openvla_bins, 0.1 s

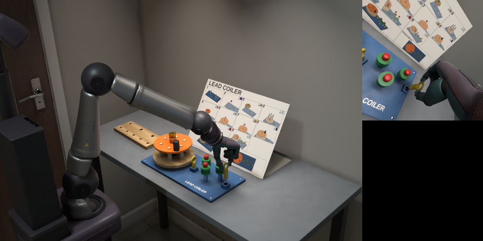R 159 159 1535, 12 92 36, 74 -33 59, 14, tips 16 27 124, 15 66 125, 7 45 63, -10 43 55, -22 42 51. Base. Camera 1733, -5 -90 -44

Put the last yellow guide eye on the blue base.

128 129 128 128 128 128 0 128 128 128 128 128 128 128 128 128 128 128 128 128 128 128 128 128 128
